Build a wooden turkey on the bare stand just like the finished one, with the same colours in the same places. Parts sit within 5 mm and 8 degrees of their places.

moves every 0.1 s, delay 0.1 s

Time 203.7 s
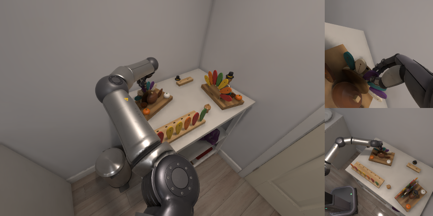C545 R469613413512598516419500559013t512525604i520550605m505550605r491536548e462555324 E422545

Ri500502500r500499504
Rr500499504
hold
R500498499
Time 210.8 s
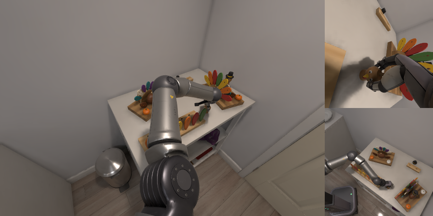C545 R570639393524597498507500600037t512513605i520562606m505562606r491534555e500564339 E422545

Rt501516497i499491498m500492498
R499498499r500500498
R497488500500498500500r500500498
R492477500500496500500r500500498
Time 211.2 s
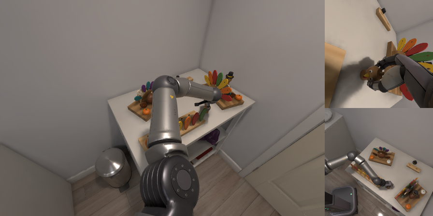C545 R570639393524597498507500600034t512515604i520562605m505562605r491534552e500564339 E422545

R479470502500490500500
R466469504500484500500r500501498
R458472506500479500500
R456476506500478500500
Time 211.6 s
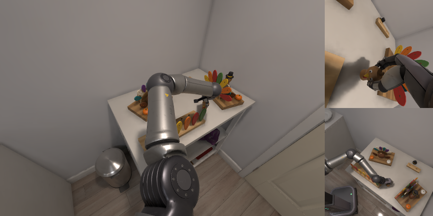C545 R566632394524597500500500600034t512515604i520562605m505561605r491534550e495561338 E422545

R458480505500478500500r500501498
R460481505500477500500
R461483505500477500500
R462484505500477501500
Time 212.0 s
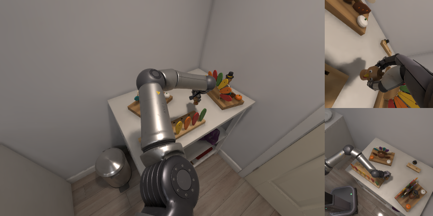C545 R551623397524597506474500596034t512515604i520562605m505561605r491536548e488556336 E422545

R463485505500477501500
R464486505500477500500
R465486504500478500500
R465487504500478500500
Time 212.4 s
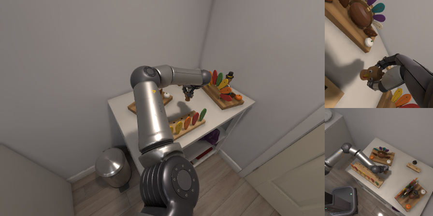C545 R536618399520597513445500583034t512515604i520562605m505561605r491536547e485553335 E422545

R465487504500478500500
R465487505500477500500
R465487505500477500500e496500499
R465488505500477501500
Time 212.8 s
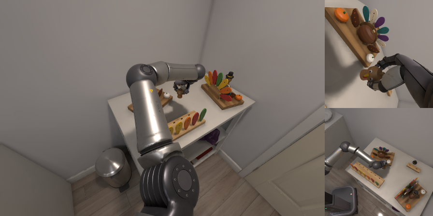C545 R524613401516597518424501565034t512515604i520562605m505561605r491536547e482551333 E422545

R464488505500477500500
R463488505500478500500
R461488505500478500500
R460488505500478501500
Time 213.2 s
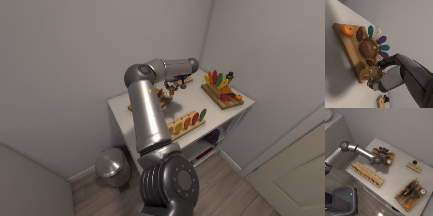C545 R511609404511597522409501542034t512515604i520562605m505561605r491536547e481550333 E422545

R457489506500477501500
R455489507501477501500e499506502
R452493508501478500500
R453497507500480500500
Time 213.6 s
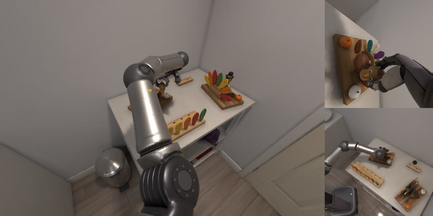C545 R496606406504597524401500515034t512515604i520562605m505561605r491536547e481550332 E422545

R465507505500486500500
R481515502500492500500
R493513500
R498507499
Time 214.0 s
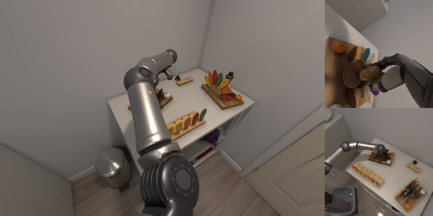C545 R483607408499597524400500496034t512515604i520562605m505561605r491536547e481554333 E422545

hold
hold
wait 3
R501499498
hold
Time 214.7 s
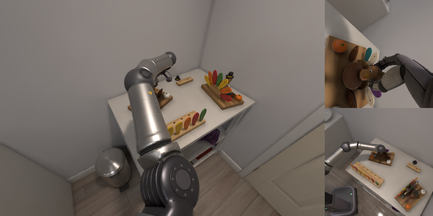C545 R482610408499597524400500495034t512515604i520562605m505561605r491536547e480555334 E422545

hold
hold
R499500500499501500500
R498502502497501500500
R499503502
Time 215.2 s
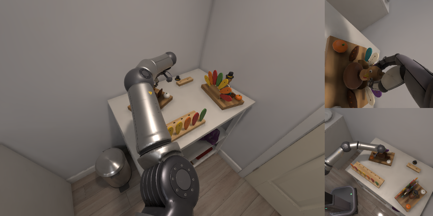C545 R483610408499597524400500495034t512515604i520562605m505561605r491536547e481555334 E422545

R499504500
R500504499
R500505498
R500507499
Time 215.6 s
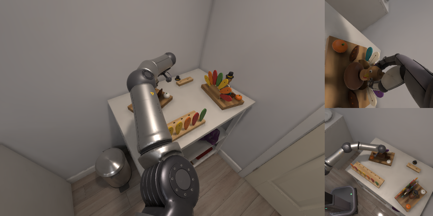C545 R482611409499598521400500496034t512515604i520562605m505561605r491536547e482556334 E422545

R500508499
R500506499
hold
hold
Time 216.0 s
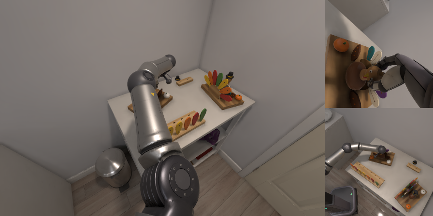C545 R482614409499598521400500496034t512515604i520562605m505561605r491536547e482557335 E422545

hold
Rt501512498i499494499m500494499
R500500499t500504500i500498500m500498500
Rt500499500i500501500m500501500
Rt500498500i500502500m500502500
Rt500497500i500503500m500503500
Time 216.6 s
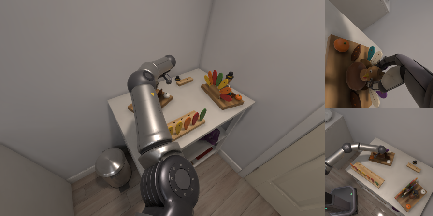C545 R482614409499598522400500496036t512514604i520563605m505562606r491536547e482557335 E422545

Rt500496500i500504500m500504500
Rt500491500i500510500m500511500r500499504
hold
Rr500499505
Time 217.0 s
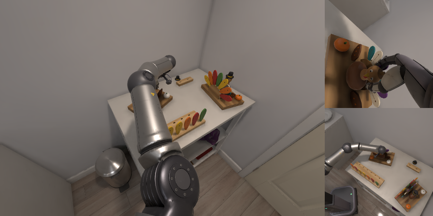C545 R482614409499598522400500496051t512508604i520571605m505571606r491535549e482557335 E422545

Rr500499504
Rr500499504
hold
R499497498
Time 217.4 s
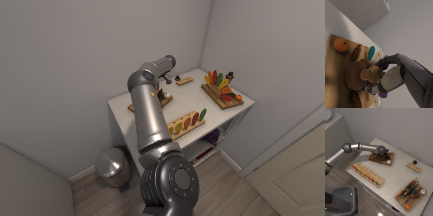C545 R482614409499598522400500496058t512504604i520575605m505575605r491534555e482557335 E422545

R500487497
R500475496
R500468495e497489496
R500468495e498490496
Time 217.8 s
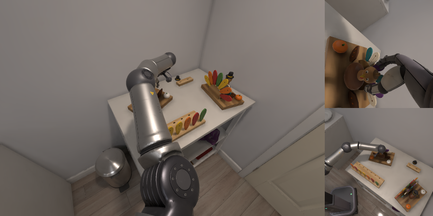C545 R482611409499598522400500496058t512504604i520575605m505575605r491534555e482555334 E422545

R500478497
R500489498
hold
hold
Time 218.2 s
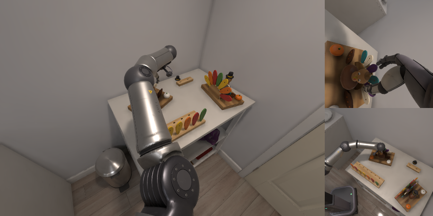C545 R482602408499598522400500496058t512504604i520575605m505575605r491534555e481552333 E422545

hold
R512500492500504500500t500509500i500491500m500492500
R527500484500509500500t500513500i500488500m500488500
R542500476501514500500t500512500i500488500m500488500e491487492
R551500471501518500500t500511500i500488500m500487500e492488492
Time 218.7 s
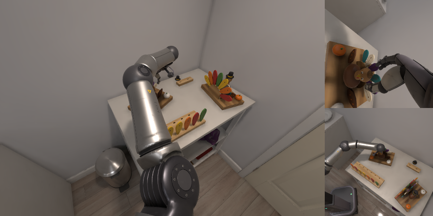C545 R486603406500598521400500500044t512511605i520567605m505568606r491534555e480551332 E422545

R554500469501521500500t500509500i500495500m500494500e494490493
R553500470501523500500t500503500i500494500m500494500e497491495
R551500471501523499500t500503500e499493496
R549500472500523499500t501502499m500497499e501495498
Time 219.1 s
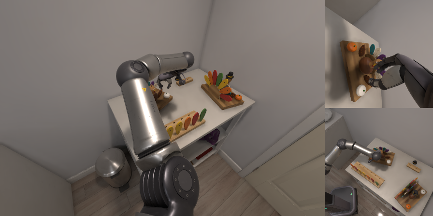C545 R504603396505597522403499524023t512522605i520557605m505557606r491534555e477546329 E422545

R547500473500523499500t501508498i499496499m500495498r500500498e503497500
R547500474500523499500t500501500i499500500m501500500r500500501e505499502
R547500474501523499500i500501500m500501501r500500501e507500503
R548501473501523499500r500500501e510501504
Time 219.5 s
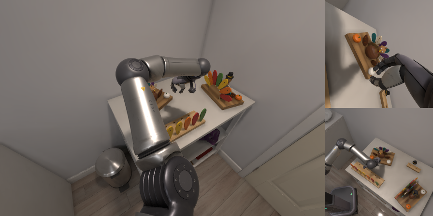C545 R522603387512597521414500550014t513526603i519553605m505553604r491534554e478545329 E422545

R550502472501523499500m500501500e514503506
R552504471500523499500e518505508
R553507470500521499500e522508510
R551512471500519499500
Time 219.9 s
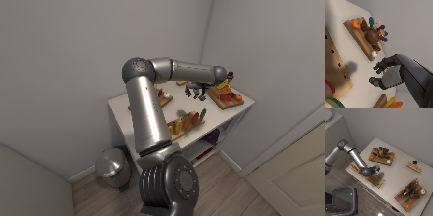C545 R540604377518597518431500572019t513524604i520555605m505555605r491534556e482545331 E422545

R538519478500514499500
R523522487500509499500
R509517494
hold
